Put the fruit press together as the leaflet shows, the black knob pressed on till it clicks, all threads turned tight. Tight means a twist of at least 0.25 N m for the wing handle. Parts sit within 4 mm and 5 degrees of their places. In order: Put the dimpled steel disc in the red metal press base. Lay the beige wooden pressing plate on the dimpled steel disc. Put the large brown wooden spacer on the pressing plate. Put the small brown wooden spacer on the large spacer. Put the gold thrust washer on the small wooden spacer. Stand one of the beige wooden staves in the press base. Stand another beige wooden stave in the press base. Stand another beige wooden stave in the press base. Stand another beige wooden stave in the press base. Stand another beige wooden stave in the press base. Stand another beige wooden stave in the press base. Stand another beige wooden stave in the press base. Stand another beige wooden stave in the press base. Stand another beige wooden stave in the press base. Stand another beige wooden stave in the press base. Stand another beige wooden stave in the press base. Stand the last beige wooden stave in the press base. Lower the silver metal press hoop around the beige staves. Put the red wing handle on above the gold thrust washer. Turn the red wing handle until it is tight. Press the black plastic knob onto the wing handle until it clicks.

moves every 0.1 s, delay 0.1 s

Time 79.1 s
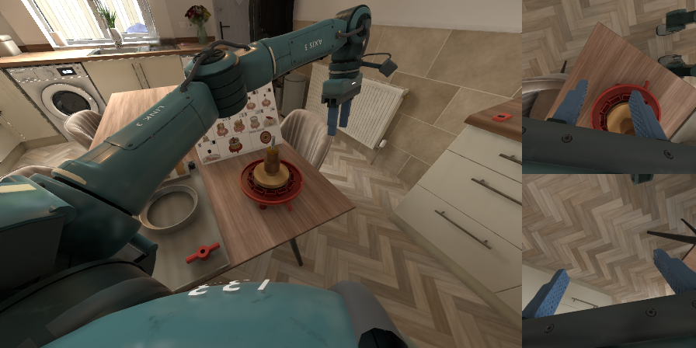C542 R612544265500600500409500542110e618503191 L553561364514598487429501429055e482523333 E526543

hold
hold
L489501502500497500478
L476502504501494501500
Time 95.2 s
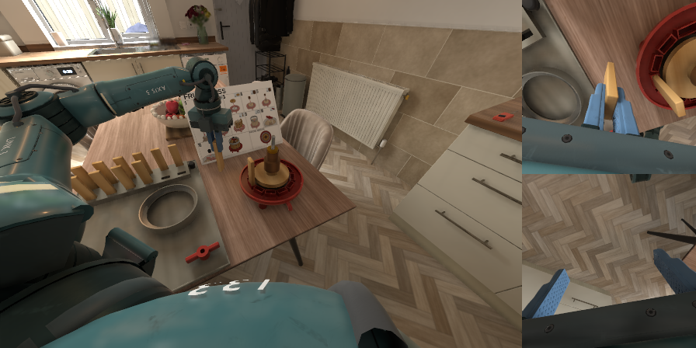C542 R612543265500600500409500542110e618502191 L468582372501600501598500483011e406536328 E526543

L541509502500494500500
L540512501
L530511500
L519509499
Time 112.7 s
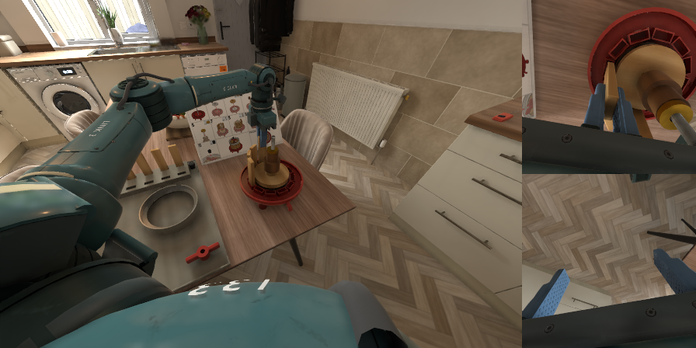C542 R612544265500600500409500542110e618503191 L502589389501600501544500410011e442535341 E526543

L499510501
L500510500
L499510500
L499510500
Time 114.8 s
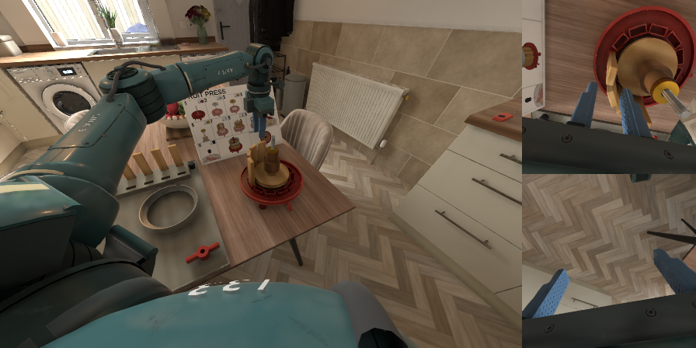C542 R612544265500600500409500542110e618503191 L498575388500600501544501410033e441531341 E526543

L454488490
L448502488
L447506488
L447506488
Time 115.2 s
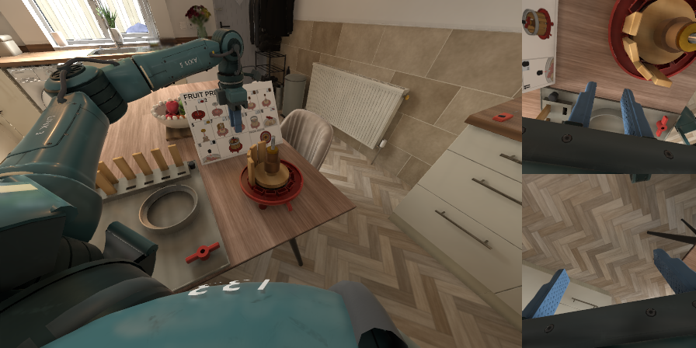C542 R612544265500600500409500542110e618503191 L478571384500600501543501410033e423529336 E526543

L448507488
L448507488
L447507488
L446506488
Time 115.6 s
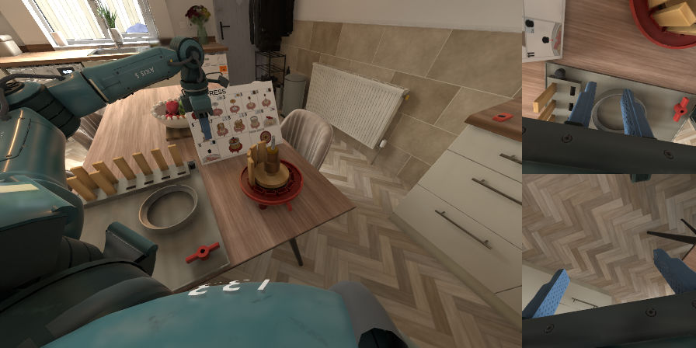C542 R612544265500600500409500542110e618503191 L455574379500600502543501410033e405533326 E526543

L447506488
L448507489
L447507489
L447507488
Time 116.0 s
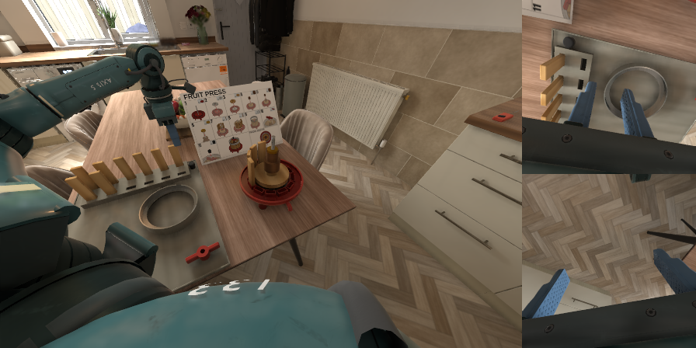C542 R612544265500600500409500542110e618503191 L431576374500600501543501410033e391537313 E526543

L447506488
L447506488
L447506488
L448507488e489507475
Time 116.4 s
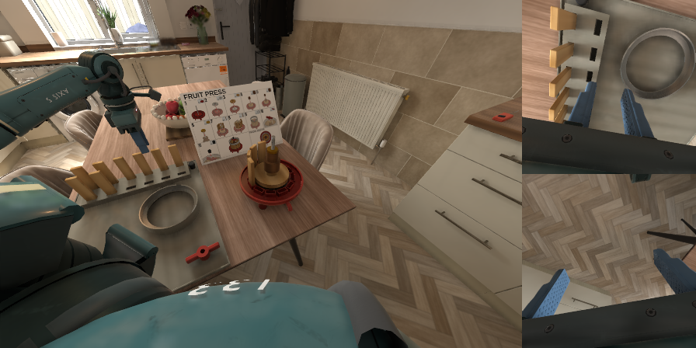C542 R612544265500600500409500542110e618503191 L408579368500600501543501410033e382540300 E526543

L447507489e492508478
L447506489e494507481
L448506488e494505483
L450512489e496505486
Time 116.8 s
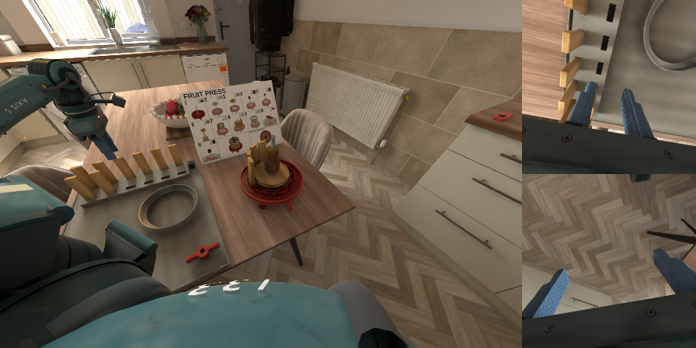C542 R612543265500600500409500542110e618503191 L384582363500600501543501410033e378543290 E526543

L454521490
L466531492
L481541495
L493540499
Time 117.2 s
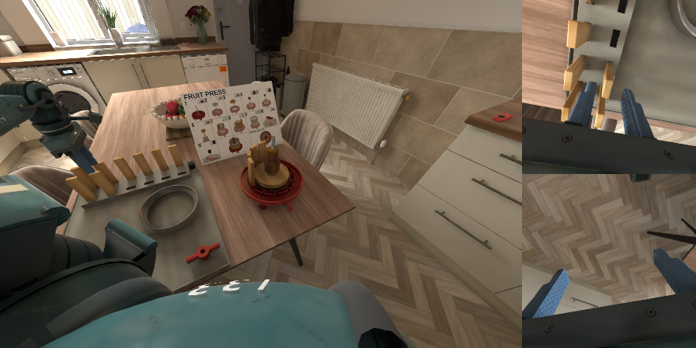C542 R613544265500600500409500542110e618503191 L367593359500600501544501410033e376545284 E526543

L499529500
L501517500
hold
hold
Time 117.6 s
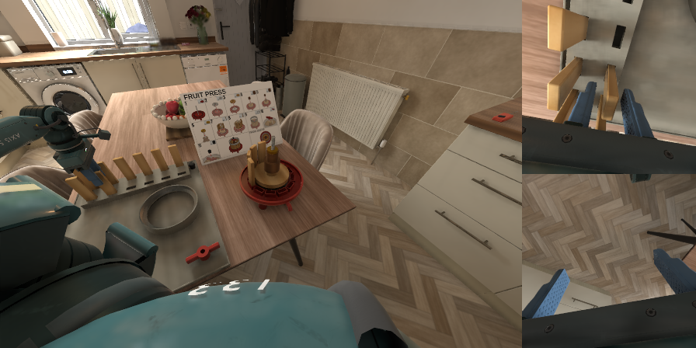C542 R612544265500600500409500542110e618503191 L366605359500600501543501410033e376544284 E526543

hold
hold
L500500500500500500467
hold
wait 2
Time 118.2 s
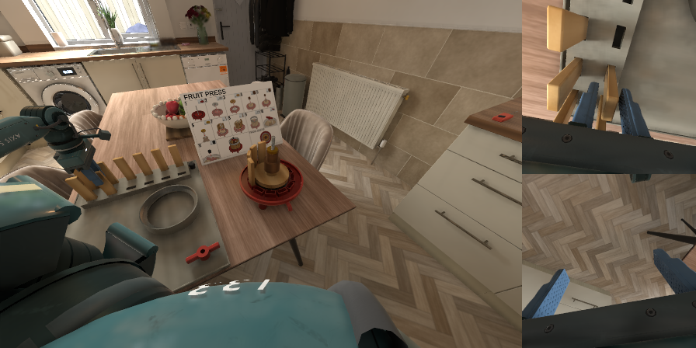C542 R612544265500600500409500542110e618503191 L366604359500600501544501410023e376544284 E526543

hold
hold
L500498500
L500489500
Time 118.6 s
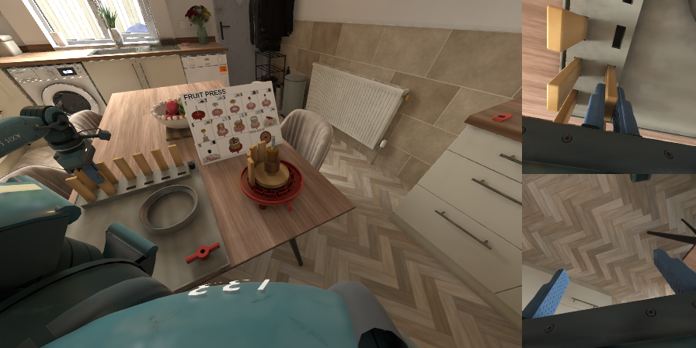C542 R612544265500600500409500542110e618503191 L366604359500600501544501410011e376544284 E526543

L502479500
L513472499e500504498
L527471497500502500500e499504497
L538477495500508500500
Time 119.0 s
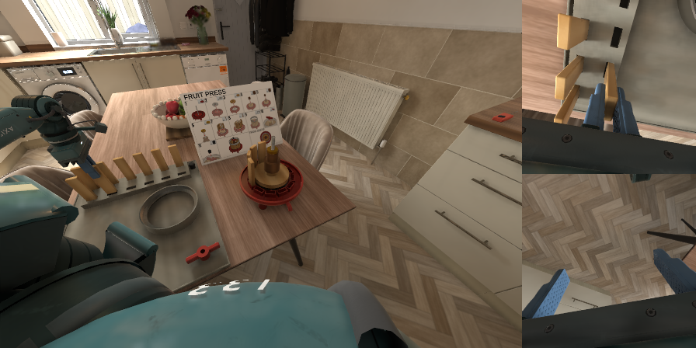C542 R612544265500600500409500542110e618503191 L369597359500600501543501410011e376545283 E526543

L546487494499514500500
L550492494499516499500
L553495494499515499500
L554495494500513499500
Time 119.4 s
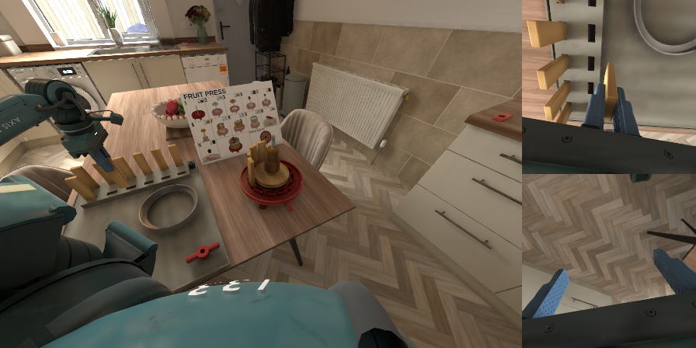C542 R612544265500600500409500542110e618503191 L387589357499600501527501404011e375544282 E526543

L554496494500513499500e503501510
L553496494500513499500
L553496494500513500500
L554496493499513500500
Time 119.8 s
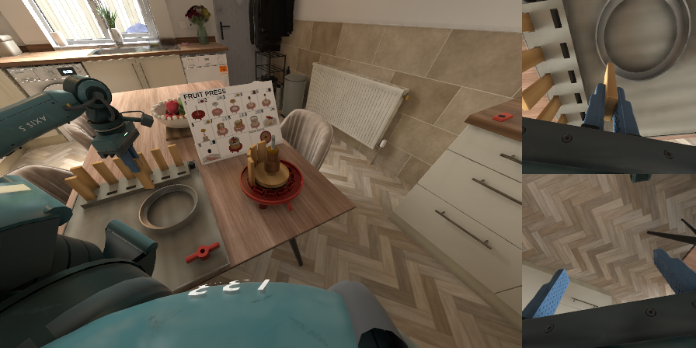C542 R612544265500600500409500542110e618503191 L411587354500600502507502400011e377544286 E526543

L554496493499513499500
L553496494500512499500
L553496494500512499500
L552496494500513500500
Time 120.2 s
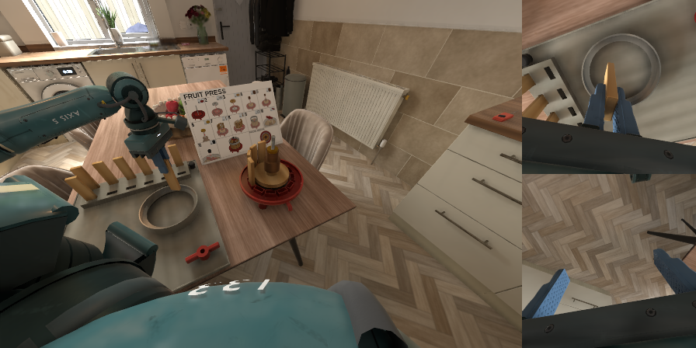C542 R612544265500600500409500542110e618503191 L435585351500600501488501401011e381541298 E526543

L553496494500513500500
L553496494500513499500e526489534
L553496494500513499500e531487535
L553497495500513500500e535487535
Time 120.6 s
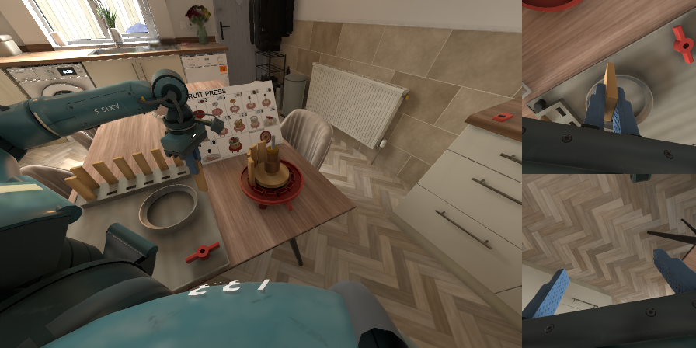C542 R612544265500600500409500542110e618503191 L458584348500600501469501405011e391537313 E526543

L553499497500514500500
L553500501500514499500
L551503504500513499500
L546508512500508499500
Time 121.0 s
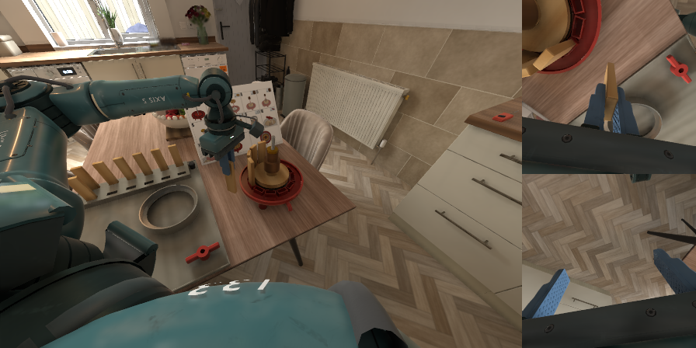C542 R612544265500600500409500542110e618503191 L481583347500600501450501414011e408532328 E526543

L539512518
L526512519
L513510515
L504505509
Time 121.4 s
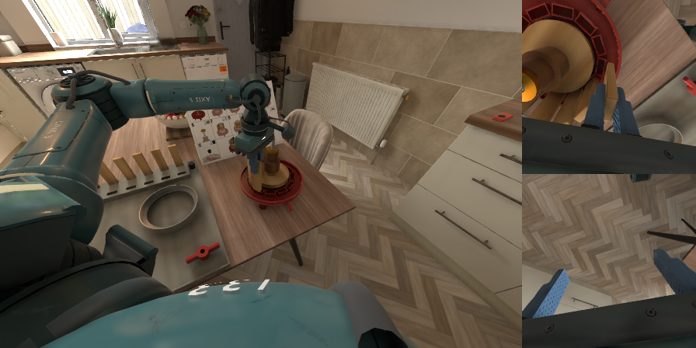C542 R612544265500600500409500542110e618503191 L498587353501600500443500418011e424533337 E526543

hold
hold
hold
L500504501e501497500
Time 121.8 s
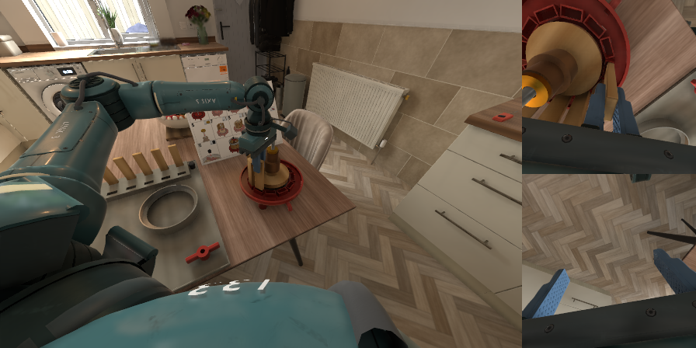C542 R612544265500600500409500542110e618503191 L499589355501600501444501417011e425533337 E526543

L499508502500500501500
L499509501
L500510501
L500511500
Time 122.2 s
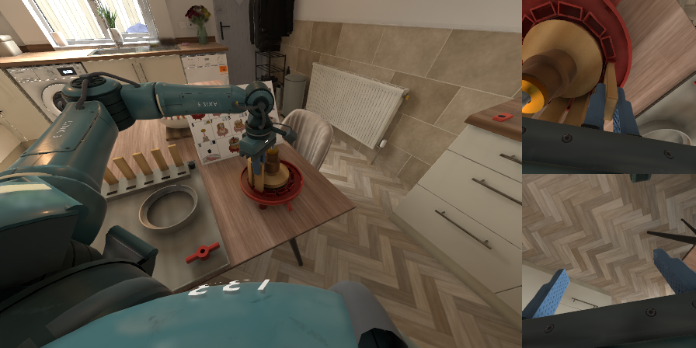C542 R612544265500600500409500542110e618503191 L499592355500600501444501417011e425533337 E526543

L500510500
L500506500
hold
hold
L500501500500500500519
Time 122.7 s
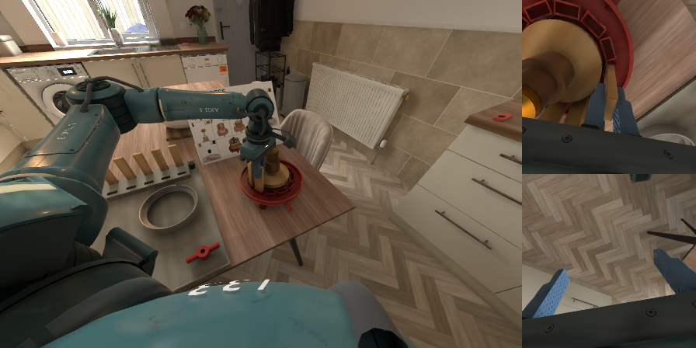C542 R612544265500600500409500542110e618503191 L499595356500600500444501417011e426535338 E526543

hold
hold
hold
hold
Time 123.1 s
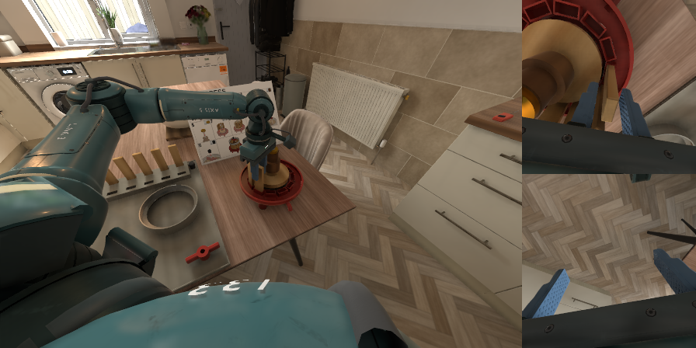C542 R612544265500600500409500542110e618503191 L499595355500600500444500417030e426535337 E526543

hold
L500494500
L500483500
L499468500
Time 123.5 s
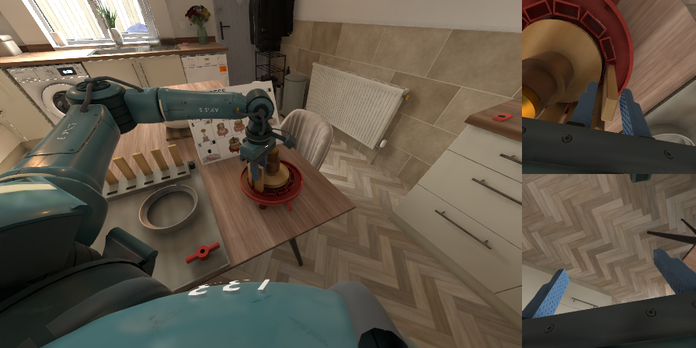C542 R612544265500600500409500542110e618503191 L499595355500600500444500417030e426535337 E526543

L498456500
L492450500500499500503
L482450500500496500500
L470459499500493500500
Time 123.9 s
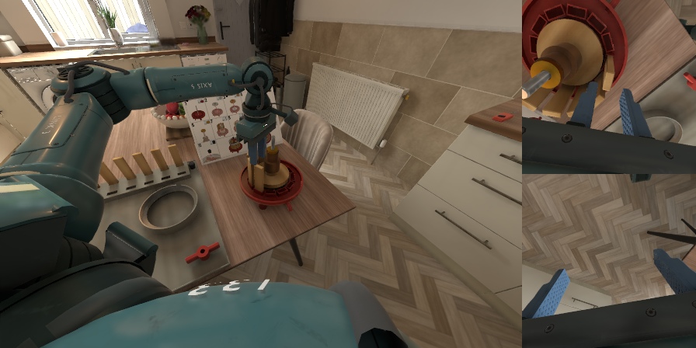C542 R612544265500600500409500542110e618503191 L498577355500600501444501417033e424528336 E526543

L457474499500491500500
L448485499500490500500e460500478
L445490499500489500500e458503474
L445492498500489501500
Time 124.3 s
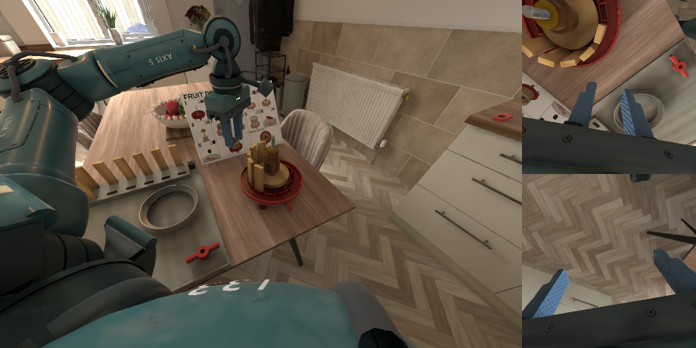C542 R612544265500600500409500542110e618503191 L480564355501600501455502411033e410526329 E526543

L445494498499489501500
L445496499499489501500
L445498499500489501500
L445500499500489500500
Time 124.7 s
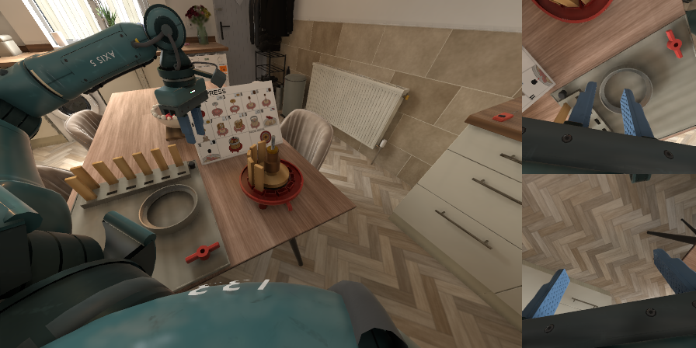C542 R612544265500600500409500542110e618503191 L456561354500600501471501404033e394530317 E526543

L445501499500489500500
L445503499500489501500
L444505499500489501500
L445507499500489500500
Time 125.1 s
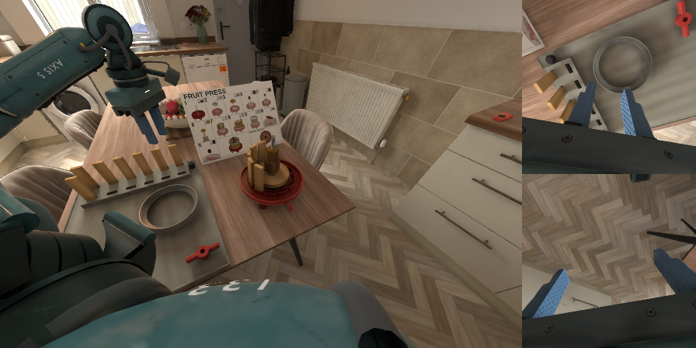C542 R612544265500600500409500542110e618503191 L431561354500600502488502401033e384537303 E526543

L446508499500489500500
L446510499500489501500
L446512499500489501500
L446514499500488501500
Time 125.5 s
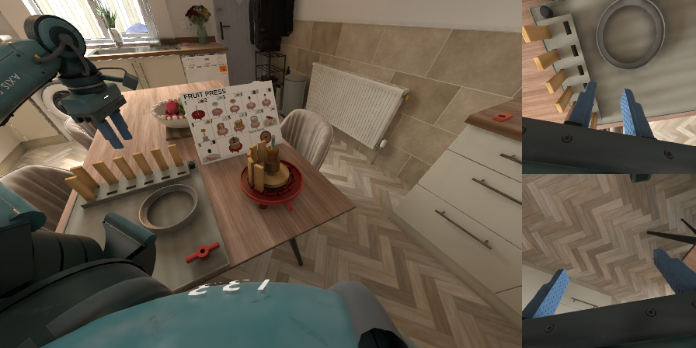C542 R612544265500600500409500542110e618503191 L407565354500600501504501400033e378543291 E526543

L446514499500488500500e493497479
L447516499500489500500e494489480
Re500498500 L447517499500489501500e496487483
L448519500501489501500e496492489
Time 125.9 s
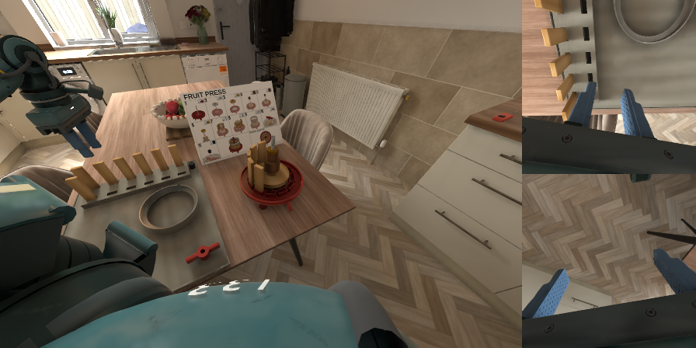C542 R612544265500600500409500542110e618503191 L383572353501600501522501402033e375543282 E526543

L449520500501489501500
L452525500500490501500
L458533500500491500500
L471541501501493500500
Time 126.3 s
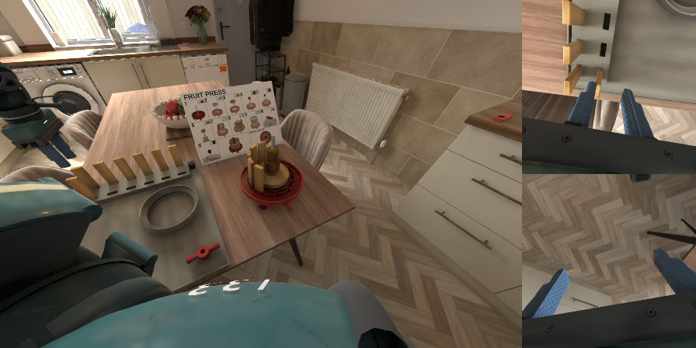C542 R612544265500600500409500542110e618503191 L361581353500600501538501407033e375540279 E526543

L485547501
L495543501
L499531501
L500517500
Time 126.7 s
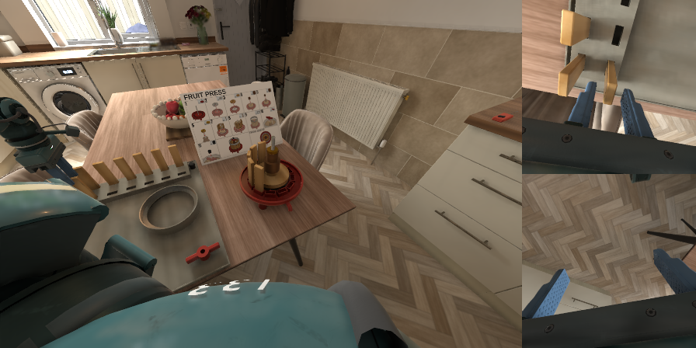C542 R612544265500600500409500542110e618503191 L352600353500600501543501410033e375540280 E526543

L501507500
hold
hold
hold
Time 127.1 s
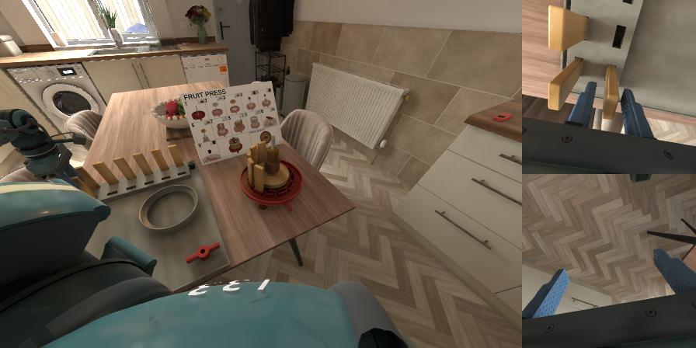C542 R612544265500600500409500542110e618503191 L353604353500600502543501410033e375540280 E526543

L500500500500500500467
hold
hold
hold
hold
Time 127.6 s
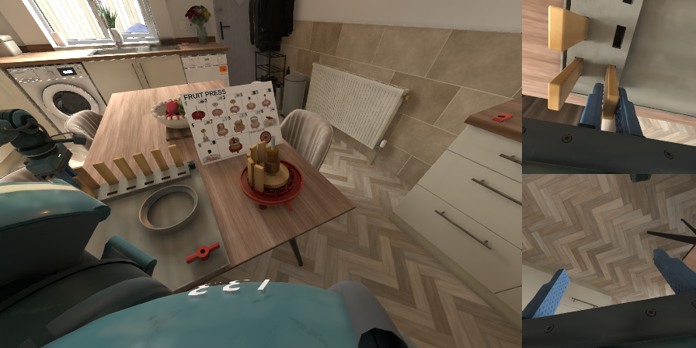C542 R612544265500600500409500542110e618503191 L353604353500600501543501410012e375540280 E526543

hold
L500494501e501503500
L500483501e500503499
L507474500
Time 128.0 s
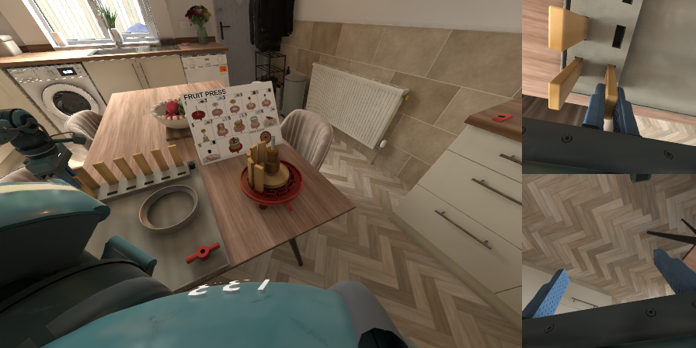C542 R612544265500600500409500542110e618503191 L353603353500600501543501410011e375540280 E526543

L521470498
L535474496500502501500
L546483495499505500500
L551491495499506499500e498502493
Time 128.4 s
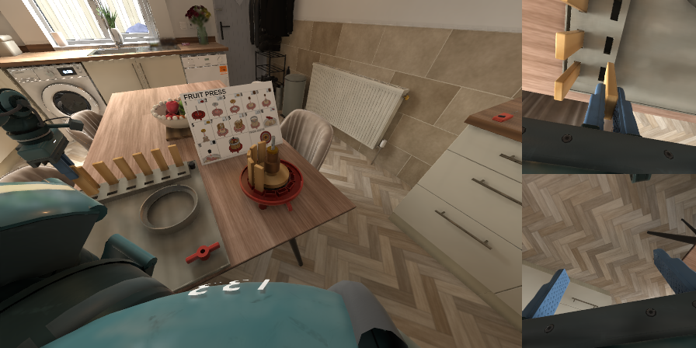C542 R612544265500600500409500542110e618503191 L361592352499600502542502409011e374540277 E526543

L554495495499506499500e499504496
L555496495500506499500
L555496495500506499500
L554497495499505499500
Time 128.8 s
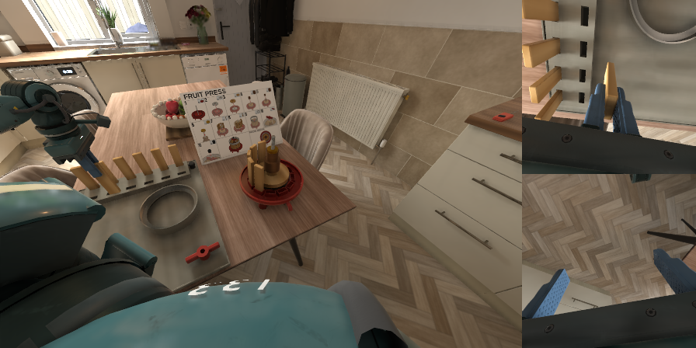C542 R612544265500600500409500542110e618502191 L384588350499600502534502406011e374540274 E526543

L555498495499505499500
L555498496500505500500e502502518
L554497495500506500500e504503521
L554497495500506499500e506501524
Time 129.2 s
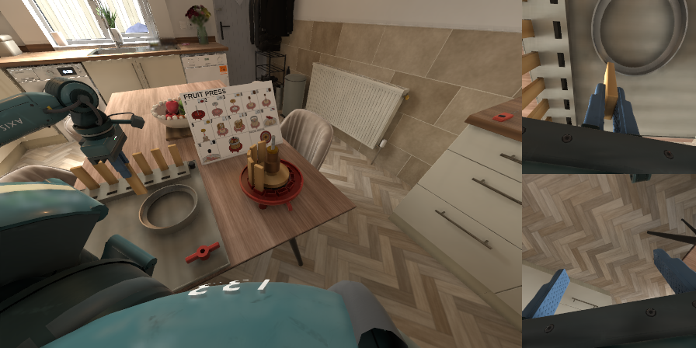C542 R612544265500600500409500542110e618502191 L408587348499600501526502403011e375540279 E526543

L554497495500505499500
L554497496500505499500
L553497496499505499500
L554497495499505500500
